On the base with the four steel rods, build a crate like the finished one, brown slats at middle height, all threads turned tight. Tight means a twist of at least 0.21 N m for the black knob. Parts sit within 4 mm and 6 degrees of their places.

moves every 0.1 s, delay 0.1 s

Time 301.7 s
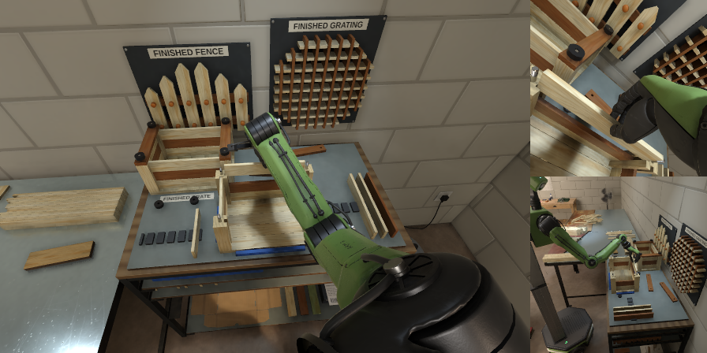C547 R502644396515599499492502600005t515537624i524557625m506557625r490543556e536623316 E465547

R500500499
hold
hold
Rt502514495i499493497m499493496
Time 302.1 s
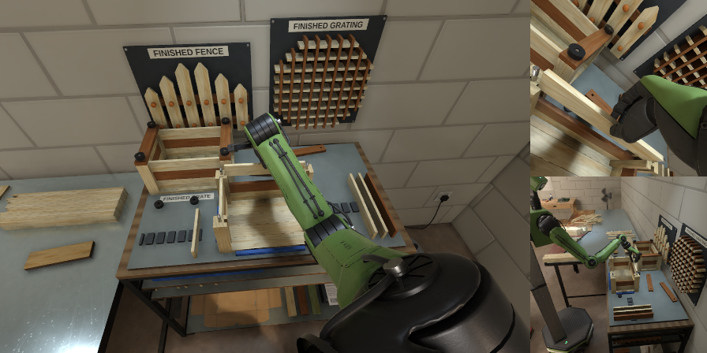C547 R502644396515599499492502600005t515537624i524557625m506557624r490543556e536623316 E465547

Rt504525490i498487495m499488494r500500501
Rt505532484i497484493m499484491
Rt505532484
Ri496484493r500500499
Rm498484492
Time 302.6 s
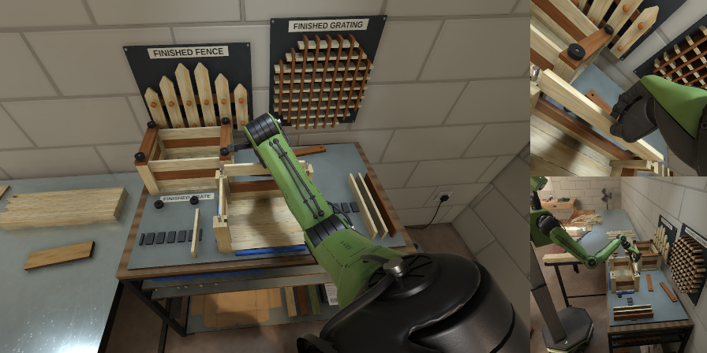C547 R502644396515599499492502600003t515538624i524556625m507557624r490543557e536623316 E465547

hold
R499505500e500506500
R499513500e500514500
R500520499e500520500
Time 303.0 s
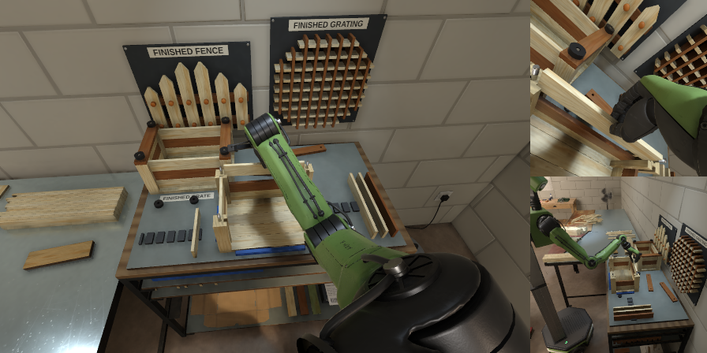C547 R502644396515599499492502600003t516538624i524556625m509556624r490543556e536622316 E465547

R499520500e500521500
R498517500e500517500
R499508500m496483490e500509500
hold
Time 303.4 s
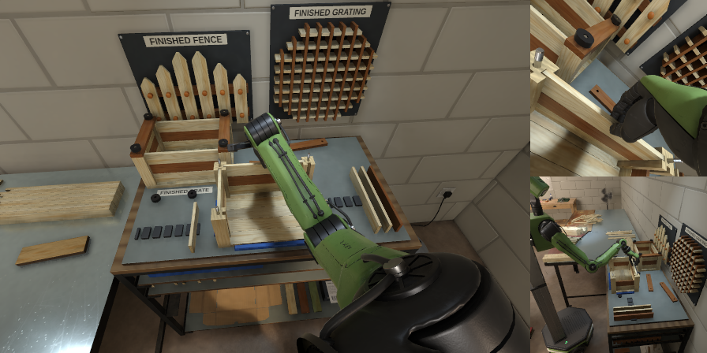C547 R502644396515599499492502600003t515538624i524556625m507556624r490543556e536623316 E465547

Rm498484491
Rm503486492
hold
R500500499
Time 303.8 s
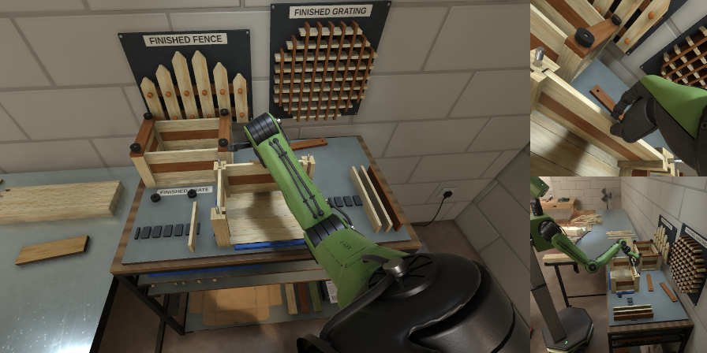C547 R501644396515599499492502600003t516538624i523556625m505556624r490543556e535623316 E465547

Rt503527487i497486494m500487493
Rt501512496i499494498m499494498
Rt500499500i500501500m499500500
Rt500498500i500502500m499502500
R500501500t500498500i500503500m499503500
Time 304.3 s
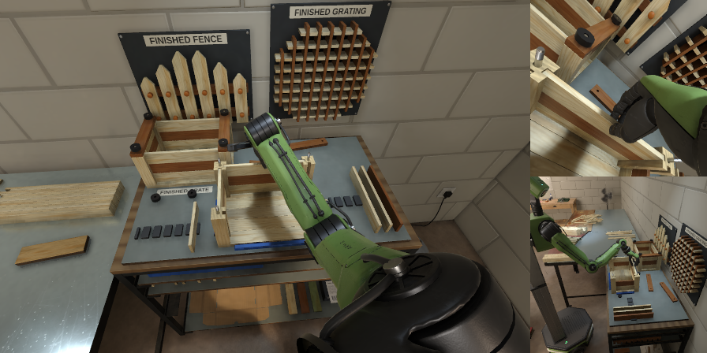C547 R502644396515599499492502600007t516536624i524557625m506557625r490543556e535623316 E465547

Rt500497500i500504500m499504500
Rt500493500i500507500m499508500r500498504
Rm500506500r500499505
Rm501503501r500499506
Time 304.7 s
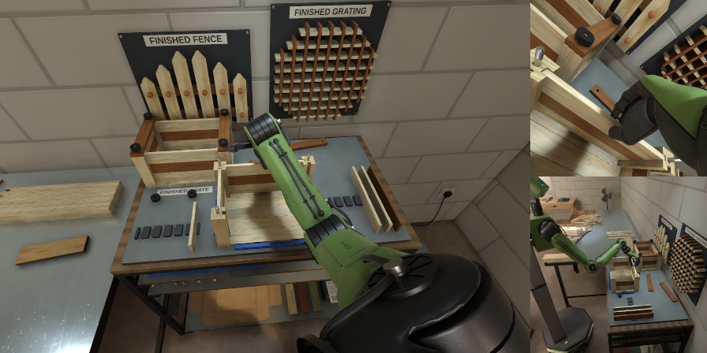C547 R502644396515599499492502600018t516531624i523563625m505564624r490542558e535623316 E465547

Rr500499506
hold
Rr500499503
hold
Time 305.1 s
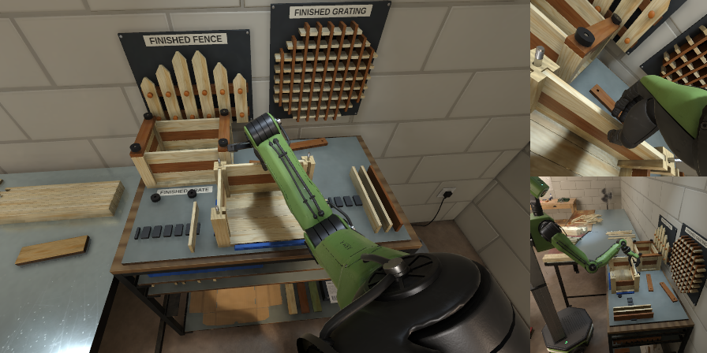C547 R502644396515599499492502600022t516528624i523565625m506565625r490540565e535623316 E465547

Rr500500501
Rm500501500
hold
R500496500e500496500
R500488500e500488500
R500480500e500481500
R500475499e500478501
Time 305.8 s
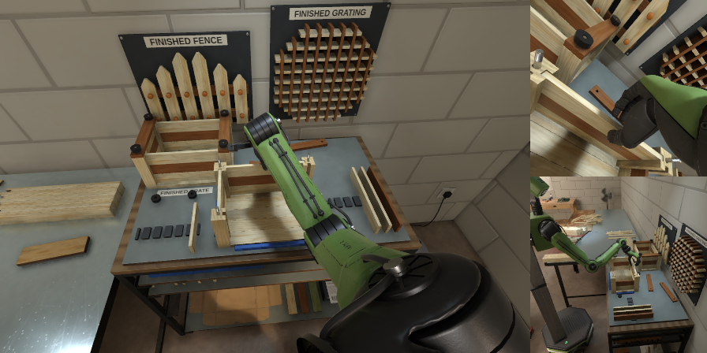C547 R502644396515599499492502600023t516528624i523565625m506566625r490540566e535622316 E465547

R500476499e500478501
R500480500e500479500
R500488500e501484498
hold
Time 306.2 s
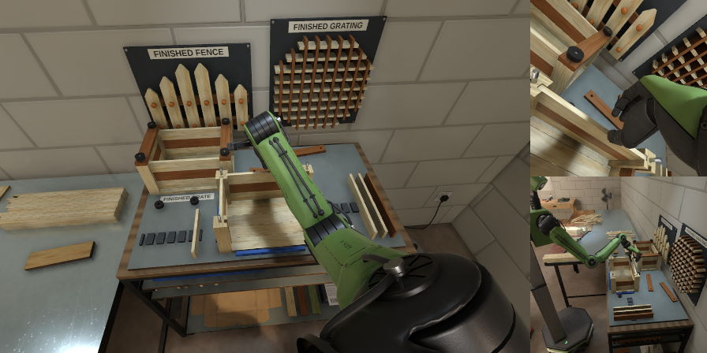C547 R502643396515599499492502600023t516528624i523565625m506566625r490540566e535623316 E465547

hold
hold
hold
hold
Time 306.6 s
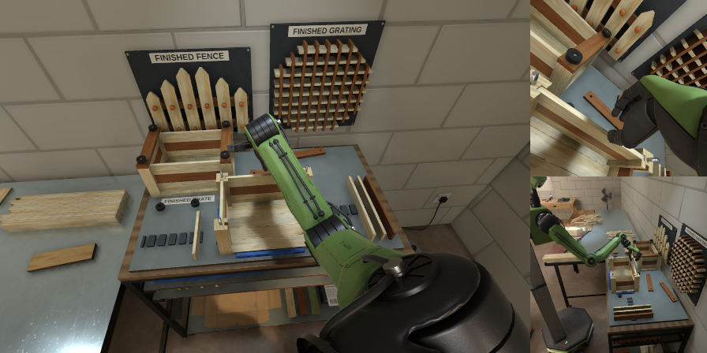C547 R502644396515599499492502600023t516528624i523565625m506566625r490540566e536623315 E465547

B500500496
B500500486
B500500476
B500500476
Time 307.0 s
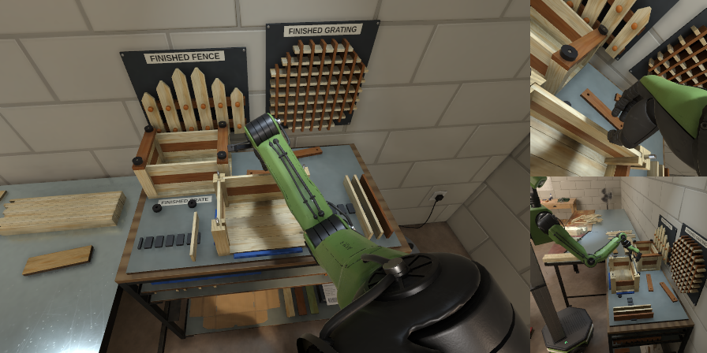C547 R502644396515599499492502600023t516528624i523565625m506566625r490540566e536623316 E465547

B500500487
hold
hold
R505496502500503500500t499504500i500496500m500495500 B500500500
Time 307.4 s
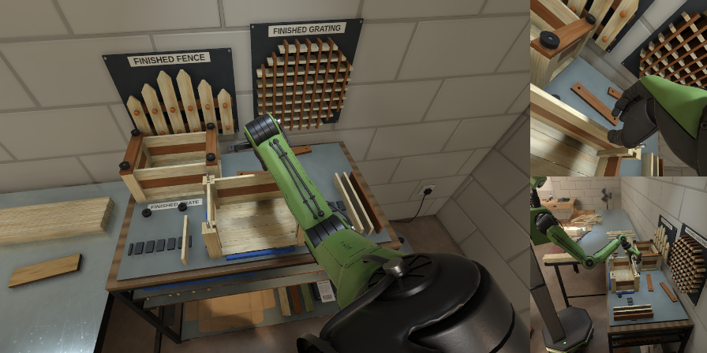C547 R502644396514599499492502600023t516528624i523565625m506566625r490540566e536623316 E465547

R513491505500507500500
R522487508501511501500t500503499i500499500m500499499
R528486509501514501500t501512497i499495499m500495498r500500498
R532487509501517501500t500503499i500499499m500498499r500499500
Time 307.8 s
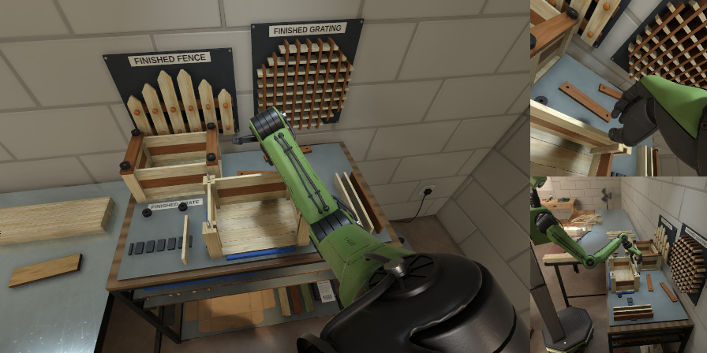C547 R509640399513599498507501600013t515534623i523562625m506562624r490541565e539620319 E465547

R534490508500519501500t501509498i500495499m500494499r500500498
R535497506500519501500t501513495i499493498m500492497r500500497
R536504505500519501500t501512495i499494498m500494497
R537513503499519500500t499490503i501504502m500506502r500500503
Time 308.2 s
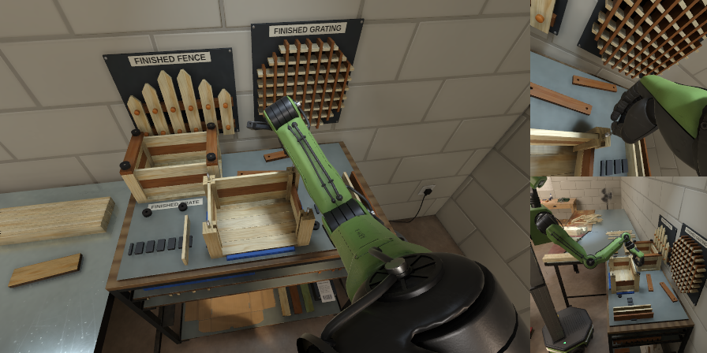C547 R524638402510599494534502594000t516546620i523556623m506554622r490540562e547616321 E465547

R537520501498519500500i501506502r500500504
R536529498498519500500
R534537495498518500500
R530542491498518501500
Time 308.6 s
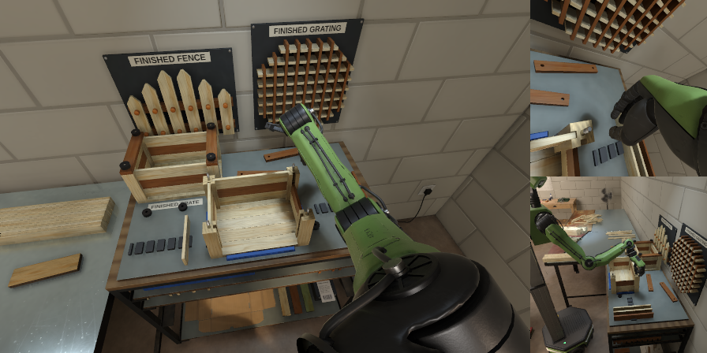C547 R537648401507599490556505583013t515533624i524561625m506562625r490540566e551616321 E465547

R526542488499518501500
R518538486500518502500
R511532487501518503500
R509523489503519503500
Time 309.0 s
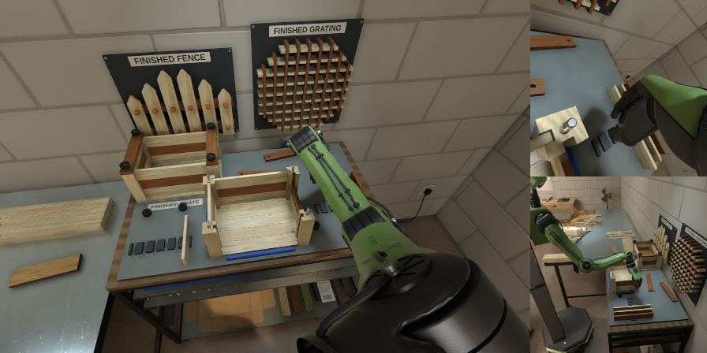C547 R547667396500599487578508562014t515532624i524561625m506562625r490540566e554619316 E465547

R512515491503519502500
R522508494504518499500
R533503496504518497500
R541501497504518495500
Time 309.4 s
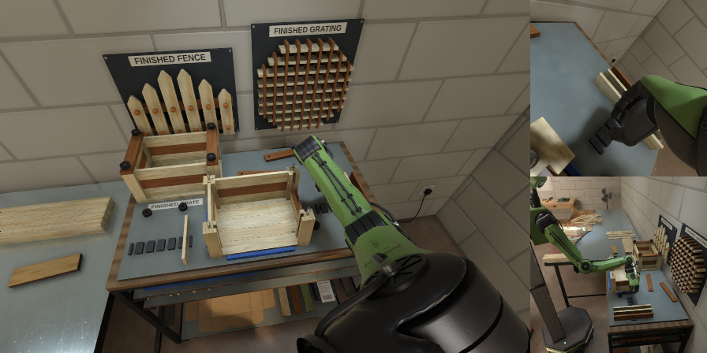C547 R556671393497600494592505539014t515532624i524561625m506562625r490540566e557619315 E465547

R545500497504517495500
R542505496504514495500
R536510496504512496500
R522514497502507499500
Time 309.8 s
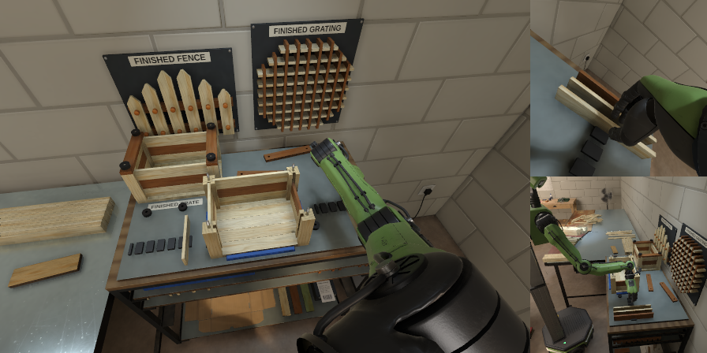C547 R574674392503600499598497517014t515532624i524561625m506562625r490540566e563617315 E465547

R510514499
R502512499500500501500
R500509499
hold
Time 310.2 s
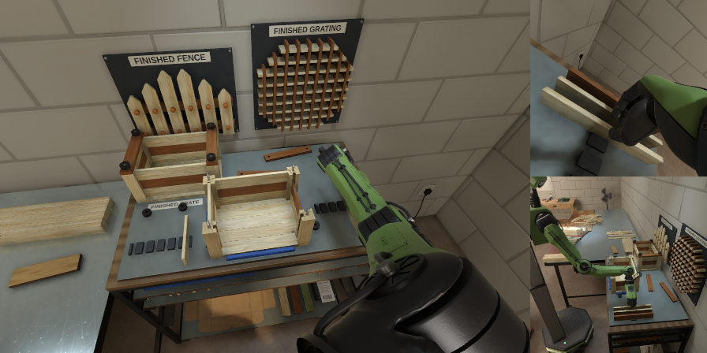C547 R576679392502600500599498515014t515532624i524561625m506562625r490540566e562617316 E465547

R500501499
hold
hold
R500503500501501500500
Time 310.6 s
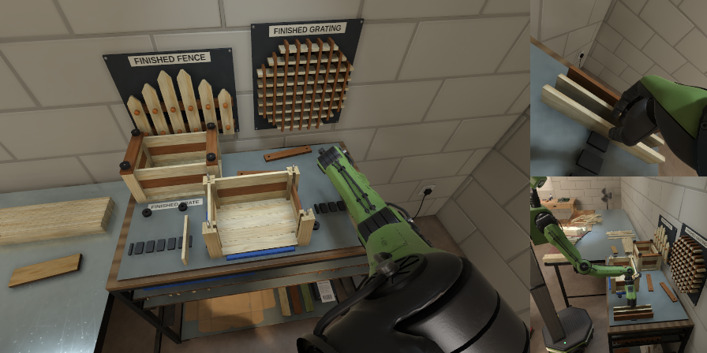C547 R576680392502600500599498515014t515532624i524561625m506562625r490540566e562617315 E465547

R500506499501501501500
R499507499500500501500
R499507500
R500507500500500501500
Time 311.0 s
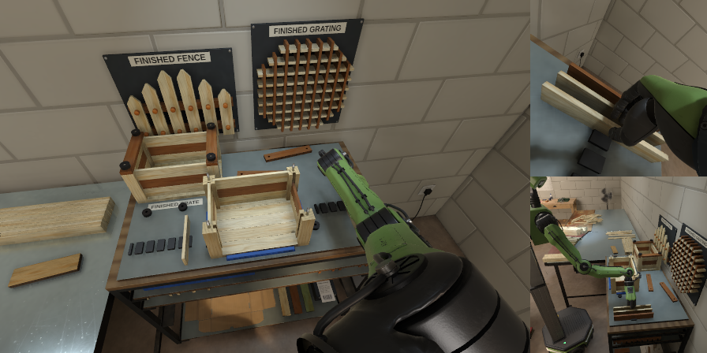C547 R576682392501600500599499515014t515532624i524561625m506562625r490540566e561617315 E465547

R500507500
hold
hold
R499502500500500500500t500504500i500496500m500497500
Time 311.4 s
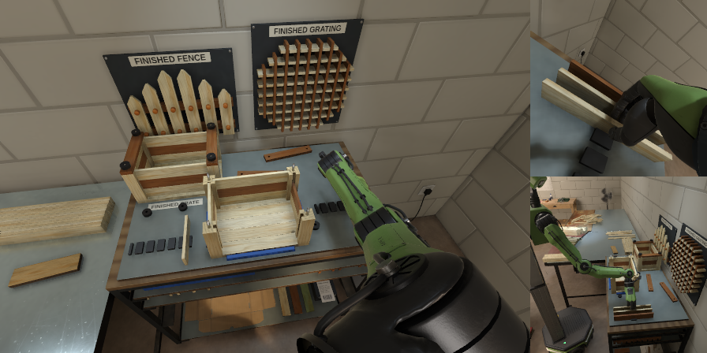C547 R576684392500600501599500515014t515532624i524561625m506562625r490540566e561617316 E465547

Rm500496500
R500502500t500504500i500495500m500496500
Rt500504500i500495500m500496501
Rt500499500i500495500m500502501
